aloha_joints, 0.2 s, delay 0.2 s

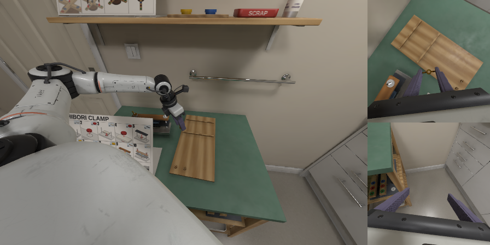R joints -30 18 20 121 -140 53 -21, 395 -357 790, 70 12 -71, 17 -99 0, 128. L joints 95 77 -105 107 -97 63 17, 476 388 925, 28 -8 -96, -24 -97 1, 43. Torso joints 400. Base. Head 42 42. Camera 132 56 1375, 55 50 -67, 67 -74 0
[1.659, 1.348, -1.841, 1.870, -1.687, 1.100, 0.304, 0.33, -0.529, 0.313, 0.350, 2.114, -2.444, 0.921, -0.371, 1.00, 0.400, 0.000, 0.000, 0.000, 0.734, 0.733]

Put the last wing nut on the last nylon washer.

[1.676, 1.429, -1.779, 1.732, -1.676, 1.183, 0.361, 0.26, -0.529, 0.312, 0.350, 2.115, -2.445, 0.921, -0.371, 1.00, 0.400, 0.000, 0.000, 0.000, 0.732, 0.733]
